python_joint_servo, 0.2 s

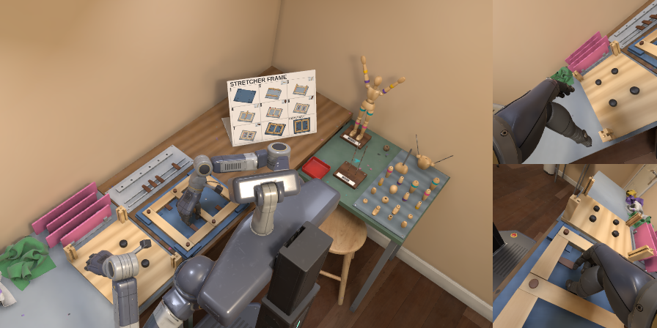R joints 47 71 -91 100 98 -71 -38, 384 -85 19, -15 -8 -98, 1 100 -9, 13, tips 15 27 124, 15 67 126, 6 43 74, -10 40 66, -22 39 60. L joints -99 -66 140 129 76 -112 27, 348 321 203, 0 0 -100, -100 0 0, 96, tips 15 12 123, 21 -106 124, 4 -106 125, -13 -107 122, -28 -104 102. Torso joints 500. Base. Camera -335 659 1571, 37 -54 -76, -76 -64 9
right.servo_j([0.815, 1.247, -1.585, 1.737, 1.704, -1.245, -0.660])
right.gripper.move(0.013)
right.move_thumb(0.015, 0.027, 0.124)
right.move_index(0.015, 0.067, 0.126)
right.move_middle(0.006, 0.043, 0.074)
right.move_ring(-0.010, 0.040, 0.066)
right.move_little(-0.022, 0.039, 0.060)
left.servo_j([-1.735, -1.160, 2.441, 2.251, 1.326, -1.951, 0.467])
left.gripper.move(0.096)
left.move_thumb(0.015, 0.012, 0.123)
left.move_index(0.021, -0.106, 0.124)
left.move_middle(0.004, -0.106, 0.125)
left.move_ring(-0.013, -0.107, 0.122)
left.move_little(-0.028, -0.104, 0.102)
torso.move(0.500)
base.move(0.000, 0.000, 0.000)

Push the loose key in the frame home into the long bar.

right.servo_j([0.836, 1.240, -1.597, 1.778, 1.692, -1.243, -0.640])
right.move_thumb(0.014, 0.028, 0.124)
right.move_index(0.014, 0.066, 0.126)
right.move_little(-0.021, 0.039, 0.060)
left.servo_j([-1.734, -1.160, 2.443, 2.253, 1.329, -1.953, 0.467])
